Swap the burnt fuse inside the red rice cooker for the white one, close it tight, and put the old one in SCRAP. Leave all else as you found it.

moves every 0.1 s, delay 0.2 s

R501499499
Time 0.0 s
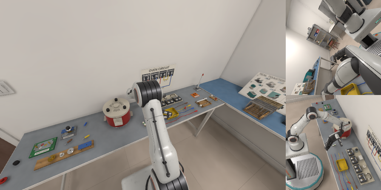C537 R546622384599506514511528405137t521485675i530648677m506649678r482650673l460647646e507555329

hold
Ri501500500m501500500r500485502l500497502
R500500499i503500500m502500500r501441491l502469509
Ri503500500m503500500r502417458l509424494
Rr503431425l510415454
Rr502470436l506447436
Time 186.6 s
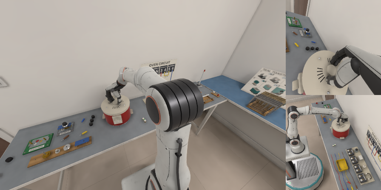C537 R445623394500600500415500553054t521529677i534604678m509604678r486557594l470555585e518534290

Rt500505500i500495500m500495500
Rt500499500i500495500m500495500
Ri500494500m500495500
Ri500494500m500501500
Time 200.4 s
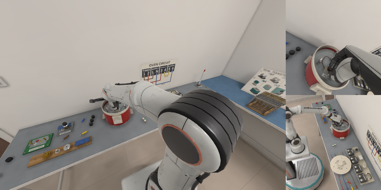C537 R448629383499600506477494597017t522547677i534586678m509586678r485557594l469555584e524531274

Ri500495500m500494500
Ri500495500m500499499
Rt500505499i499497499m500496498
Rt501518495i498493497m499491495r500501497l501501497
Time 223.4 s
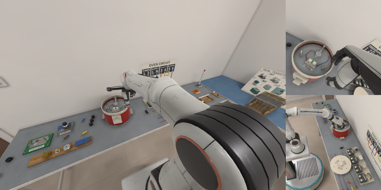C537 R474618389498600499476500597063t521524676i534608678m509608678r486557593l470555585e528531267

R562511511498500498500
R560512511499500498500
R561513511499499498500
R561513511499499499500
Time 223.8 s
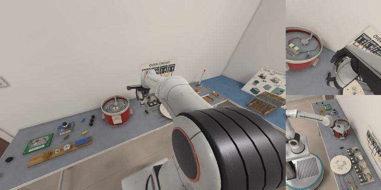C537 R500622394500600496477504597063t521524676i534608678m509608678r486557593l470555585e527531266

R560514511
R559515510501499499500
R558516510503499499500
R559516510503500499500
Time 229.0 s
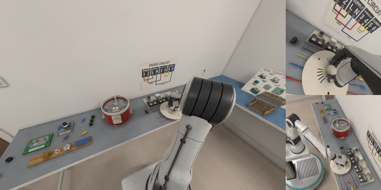C537 R569652406500600500478500598040t521534677i534595678m509595678r486558586l471557578e539536296

hold
Rr499501497l500501497
hold
Rr500502498l500501499
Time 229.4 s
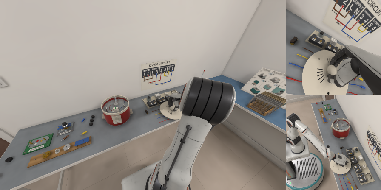C537 R569652406500600500478500598040t521534677i534594678m509595678r486559582l470558574e539536296

hold
R499501499
R499497499
R499491499
R497484499
R492478499500499500500
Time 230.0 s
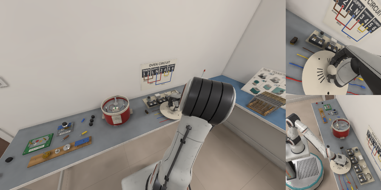C537 R569651406500600500478500598040t521534677i534595678m509595678r486560579l469560572e539536296

R482477498500498500500
R473478498500496500500
R465479497500495500500
R459479496500494500500
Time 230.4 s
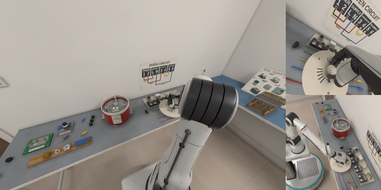C537 R563643405500600500476500597040t521534677i534595678m509595678r486560579l469560572e535534290

R452478495500492500500
R450478495500491501500
R447479495499490501500
R447480495499489501500
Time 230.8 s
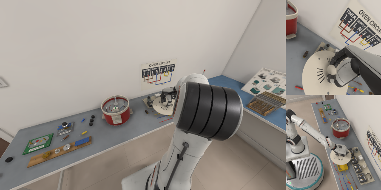C537 R545634404501600501466500594040t521534677i534595678m509595678r486560579l469560572e529532282

R447480495500489501500
R446481495500488501500
R445482495500488501500
R445483495500488501500
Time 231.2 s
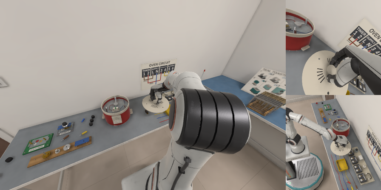C537 R525626402501600500454500589040t521534677i534595678m509595678r486560579l469560572e527531278

R447484495500488502500
R445484495500488502500
R445485495500488501500
R445486495500489501500
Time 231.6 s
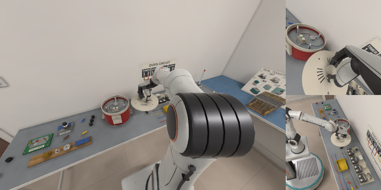C537 R498618399501600500437500578040t521534677i534595678m509595678r486560579l469560572e526531276

R445487495499490502500
R444488496500490502500
R444491496500490502500
R446494495500491501500
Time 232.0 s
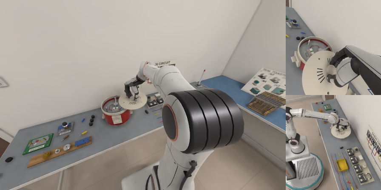C537 R474613397501600500425501566040t521534677i534595678m509595678r486560579l469560572e524532280

R452497496500493501500
R459501496500495502500
R470507497500497502500
R480511498501498502500
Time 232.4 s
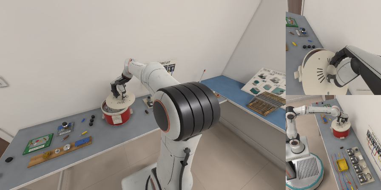C537 R455611395502600500418502558040t521534677i534595678m509595678r486560579l469560572e521532285

R490510500
R497507500500499501500
R501504500
R502501500
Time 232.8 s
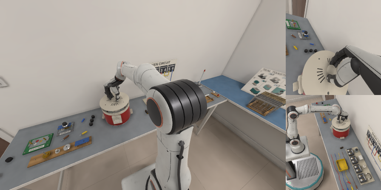C537 R444615394500600500416500554040t521534677i534595678m509595678r486560579l469560572e518533289

hold
hold
hold
hold
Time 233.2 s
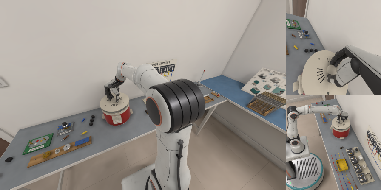C537 R444616394500600500416500554040t521534677i534595678m509595678r486560579l469560572e518533289

hold
R502499499
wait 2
R501498500t500519496r499501500
hold
R501500500
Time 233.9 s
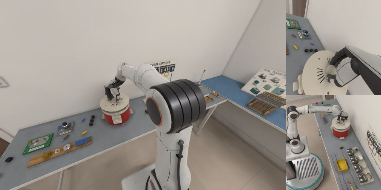C537 R445616394500600500416500554040t521534677i534595678m509595678r486560579l469560573e518533289

R500502500
R500503501499500499500
R500503500
R501502499
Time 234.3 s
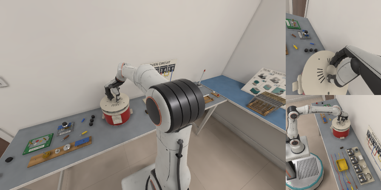C537 R444617395500600499416501554040t521534677i534595678m509595678r485561580l469560573e518533289

R501501499
R501501499
R501502499
R501502499
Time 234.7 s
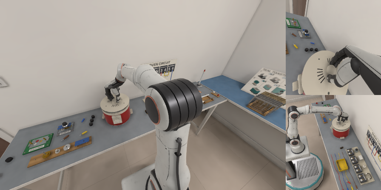C537 R444618395501600499416502554040t521534677i534595678m509595678r485561580l469560573e517534290

R501502500t502520496m500490497
R501503500
R501503499
R501503499
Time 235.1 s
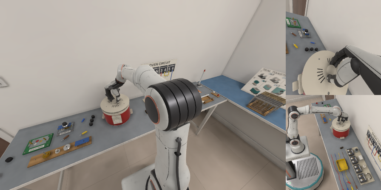C537 R444620395501600499416502554040t521534677i534595678m509595678r485561580l469560573e517534291

R501503499
R501503499
R501502499
R501502499
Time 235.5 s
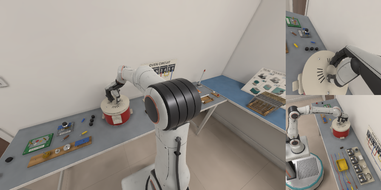C537 R445622395501600499416502554040t521534677i534595678m509596678r485561580l469560573e517534291

hold
R501502500
R501502500
R501499499500500500500
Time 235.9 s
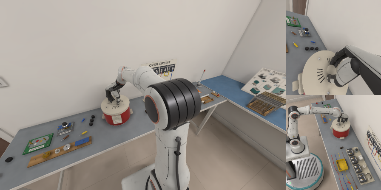C537 R444623395501600499416501554040t521534677i534594678m509595678r485561580l469560573e517534291

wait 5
Rt502515497i499494499m499493498
Rt500505499i500498499m500497499
Rt500499500i500501500m500501500
Rt500499500i500501500
Rt500499500i500502500m500502500
Rt500498500i500502500m500502500
Rt500495500i500507500m500506500r500499502l500499502
Rt500493500i500509500m500511500r500498506l500500504
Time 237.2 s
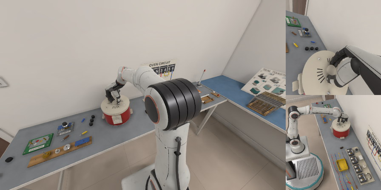C537 R445623395501600499416501554044t521532677i534597678m509597678r485561580l469560573e517534291

Rt500496500i499509500m500511500r500498505l500498505
Rm500509500r500498509l501497508
Ri500501500l502497505
Rr500499507l501498504
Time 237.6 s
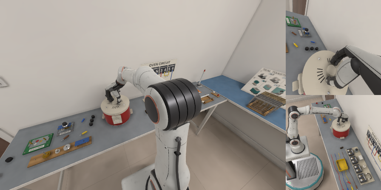C537 R445623395501600499416501554061t521526677i533607678m509609678r486558587l469557579e517534291

Rm499500500r500500503l501500502
Rm499499500r500500502l501500502
R500499500m500498500l501500502
R501498500m500497500
R501498499m500497500
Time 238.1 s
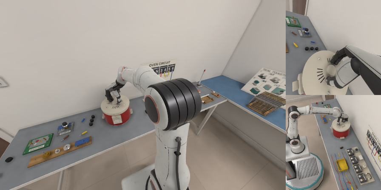C537 R444623395501600499416501554062t521526677i534607678m508611678r486557593l470556583e517534291

hold
hold
hold
R501494500t500507499i500494500m500495500
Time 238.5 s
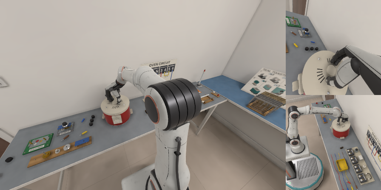C537 R444622395501600499416501554060t521526677i534607678m509607678r486557594l470555585e517534291

R501488500t500512499i500489500m500490500
R499481499500499500500t500512500i500488500m500489500
R496479498501498500500t501501500i500499500m501500500
R485479495503495501500t501507499i499497499m500497499r500500498l500500498
R473483491503491501500t500502500i500498500m500496500r500500501l501500500
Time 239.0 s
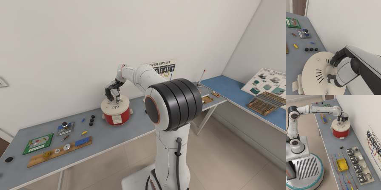C537 R444618395501600499416501554040t521536676i534597678m509598678r486557594l470555585e517534290

R463487488504488501500t500503500i500497500m500497500r500500499
R456491487504485502500t500509498i499494499m500496499r500501497l500501497
R451496485504483502500t499500500i500499500m500500501r500500501l500500501
R448503484503481502500t500505499i500498500m500497500r500500499l500500499
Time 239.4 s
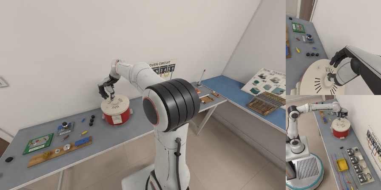C537 R433611392500600504410498543034t522540676i534594678m509595677r486557593l470555584e516534291

R447513484502480501500t500495501i501502501m500500501r500500502l501499502
R452523486501482501500r500500501
R459535488500483501500t500496501
R465544490498484500500i500501500
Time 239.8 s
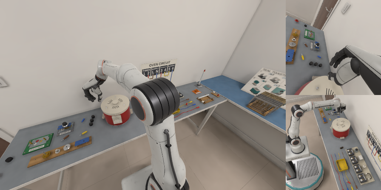C537 R411612385498600508401496516028t521544676i534592678m509593678r486557592l470556583e507537298

R474551493497486499500
R483552496497489500500
R491549497496491500500
R496543499496494499500
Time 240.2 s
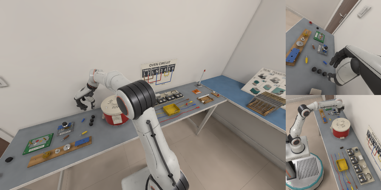C537 R395630381498600506400499493033t521540677i534593678m509593678r486557594l470555584e495545308

R499533500497497499500
R500526500498498500500
R501517500
R502510499
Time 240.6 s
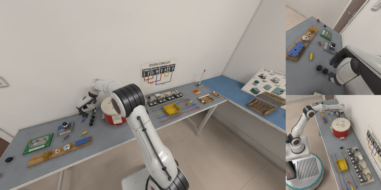C537 R392650380500600500402501482033t521540677i534593678m509593678r486557594l470555584e488555317

R501503499500500500500
R501500500
hold
hold
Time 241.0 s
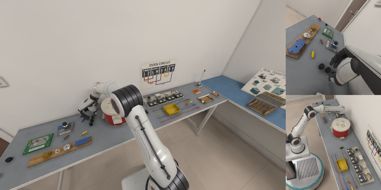C537 R392654380500600500402500482033t521540677i534593678m509593678r486557594l470555584e487555318

R501501498
R501504496
R501509494
R501511494
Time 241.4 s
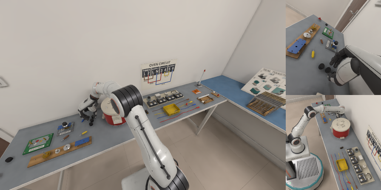C537 R392655380500600500402500482033t521540677i534593678m509593678r486557594l470555584e487555318

R501511496
R501508499
R501505500
R501503500
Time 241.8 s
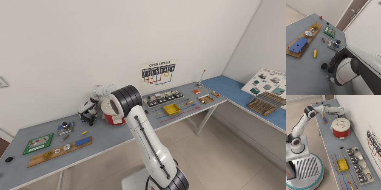C537 R392660378501600500402500482033t521540677i534593678m509593678r486557594l470555584e486556318

hold
hold
Rt500503500i500497500m500497500
Rt500505500i500495500m500495500
Rt500505500i500495500m500495500
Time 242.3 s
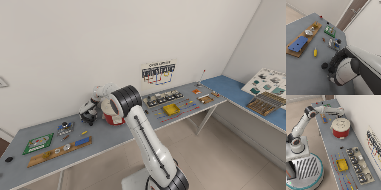C537 R392661378500600500402500482032t521540677i534593678m509593678r486557594l470555584e486556318

Rt500504500i500494500m500495500
Rt500504500i500493500m500495500
Rt500504500i499493499m500495500
Rt500499500i499492499m500500499
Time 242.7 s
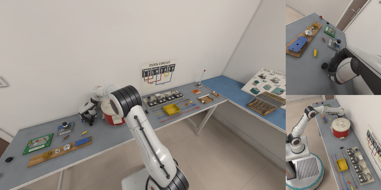C537 R392661378500600500402500482022t522545677i534589679m509587678r486557594l470555584e486556318

Rt500502499i499497499m500498499
Rt501510497i499496498m500495498r500500498l500501499
Rt501518495i499493497m500492497r500500496l501500496
Rt502521494i498490497m499491496r500500496l501501496
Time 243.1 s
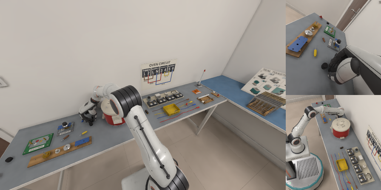C537 R392661378500600500402500482020t521544677i534585679m509586678r486557594l470555584e486556318

Rr500500496l501501496
Rm499490496r500500496l501501496
Rr500501496
Rr500501496l500501497
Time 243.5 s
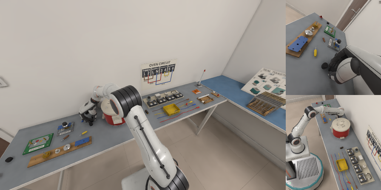C537 R392661378500600500402500482017t522547676i534584678m508585678r486557589l470556580e486556318

Rm500491497r500501496l500501497
hold
R501499499t501519494r499501496l500501497
R501495499
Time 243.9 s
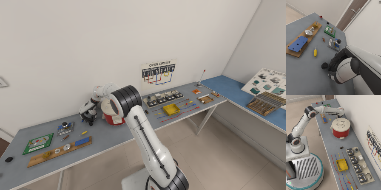C537 R392661378500600500402500482017t522547676i534584678m508585678r486558583l470558575e486556318

R501489499
R501481500501499501500r500502499l500501499
R502475500502497502500
R504469499503495502500
